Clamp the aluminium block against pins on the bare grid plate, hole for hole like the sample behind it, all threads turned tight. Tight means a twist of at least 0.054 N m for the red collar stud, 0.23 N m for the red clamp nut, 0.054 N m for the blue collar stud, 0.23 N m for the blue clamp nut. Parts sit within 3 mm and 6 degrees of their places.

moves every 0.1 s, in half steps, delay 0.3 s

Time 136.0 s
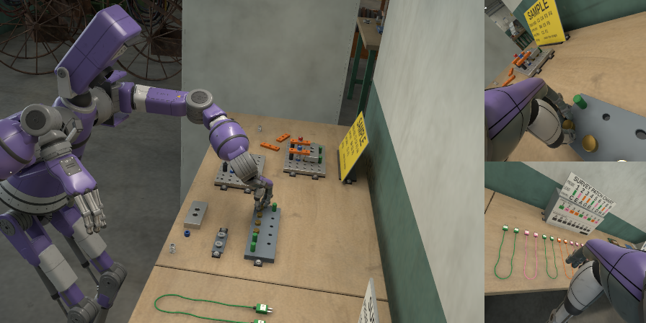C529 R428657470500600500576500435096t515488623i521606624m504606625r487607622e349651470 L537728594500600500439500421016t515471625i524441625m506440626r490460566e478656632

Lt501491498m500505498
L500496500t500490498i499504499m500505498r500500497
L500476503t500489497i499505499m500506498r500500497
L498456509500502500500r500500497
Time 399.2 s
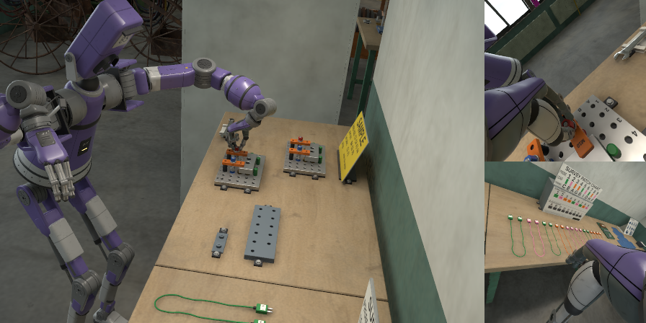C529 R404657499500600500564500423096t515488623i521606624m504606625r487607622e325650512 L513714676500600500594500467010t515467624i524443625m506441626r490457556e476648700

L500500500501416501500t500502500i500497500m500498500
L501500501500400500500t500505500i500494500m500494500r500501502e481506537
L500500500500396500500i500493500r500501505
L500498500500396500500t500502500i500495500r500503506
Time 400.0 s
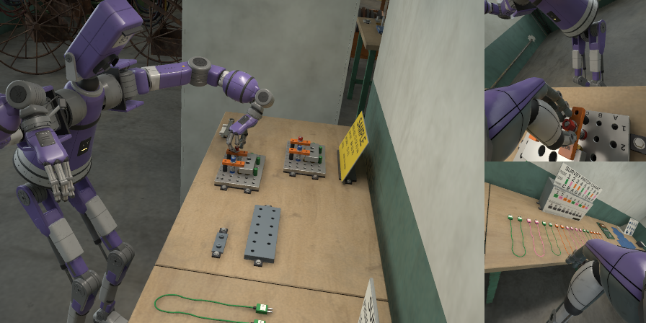C529 R404657499500600500564500423096t515488623i521606624m504606625r487607622e325650512 L513714676500600501577500564025t515473625i524434625m506434626r490459561e470651710

L500498500500398500500
L500498500500400500500
L500500500500404497500
L499500499500408497500
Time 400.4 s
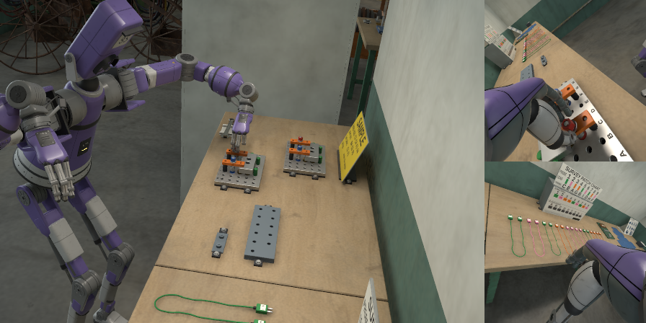C529 R404657499500600500564500423096t515488623i521606624m504606625r487607622e325651512 L513714676499600501508499600025t515473625i524433625m506434626r490460566e456653727

L499500499499414499500
L500500500499416499500e470510513
L500500500500418500500
L500500500500416500500
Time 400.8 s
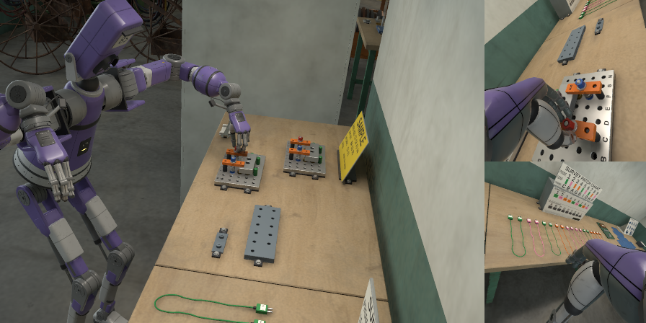C529 R404657499500600500564500423096t515488623i521606624m504606625r487607622e325651512 L513714676500600501440499580025t515473625i524433625m506433626r490460566e441657737

L500498500500412500500
L501498499499408499500
L503500500500404500500
L503502500500398500500
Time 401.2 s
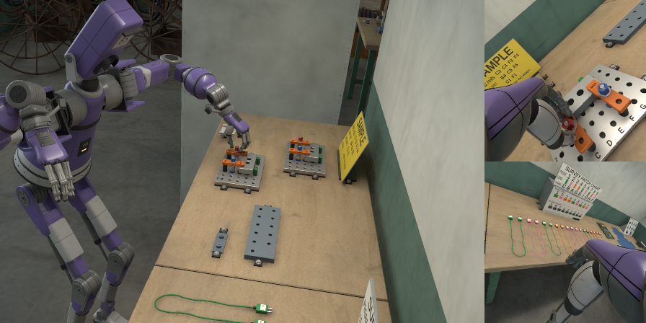C529 R404657499500600500564500423096t515488623i521606624m504606625r487607622e326651512 L513714676499600501404499529025t515473625i524433625m506433626r490460566e438658738

L503500500501396499500e586472440
L501500501501398501500
L501498501501398501500e576474426
L500502500503396503500
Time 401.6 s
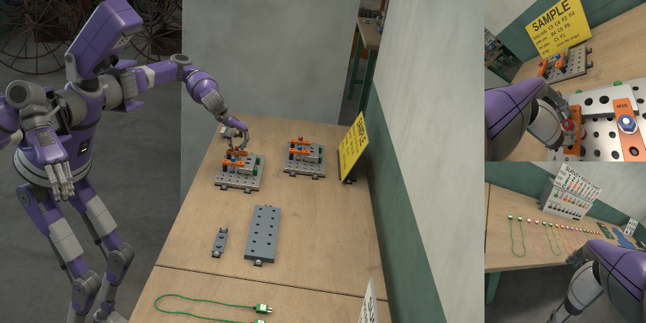C529 R404657499500600500564500423096t515488623i521606624m504606625r487607622e326651512 L513714676500600499410499457025t515473625i524433625m506433626r490460566e450655732

L500498500501394501500
L499500499500394503500e546498436
L499502499500398503500e536496444
L499500499501398501500e528488450
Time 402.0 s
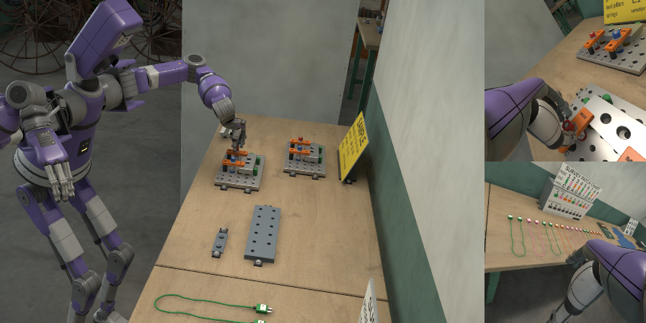C529 R404657499500600500564500423096t515488623i521606624m504606625r487607622e325651512 L514714676501600500467500406025t515473625i524433625m506433626r490460566e465650717

L500498500501428501500e516486466
L501498499500470500500
L500502500
hold
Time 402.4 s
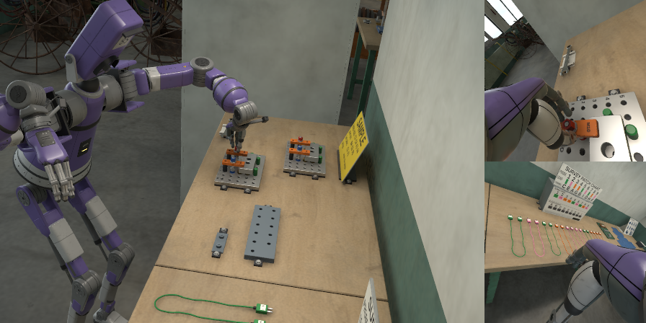C529 R404657499500600500564500423096t515488623i521606624m504606625r487607622e326651512 L513714676500600500540500408025t515473625i524433625m506433626r490460566e474649705

Lt500498500m501502500
Lt500494500i500504501m501506500
hold
Lt500494500i500505500m500506500
